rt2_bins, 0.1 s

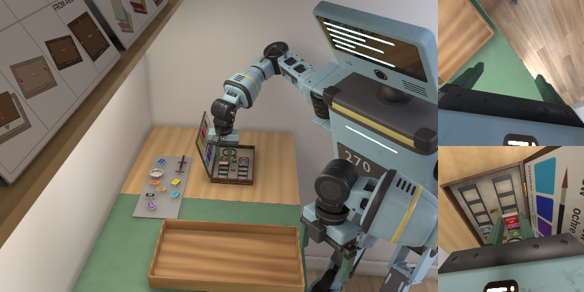R 249 -536 52, -2 -1 -100, 77 -64 -1, 31. L 470 168 243, 0 0 -100, 0 100 0, 110. Base. Camera 1054 619 949, -48 -71 -51, -83 56 1

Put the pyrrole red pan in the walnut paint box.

0 128 128 125 128 128 128 255 128 128 128 128 128 128 0 128 128 128
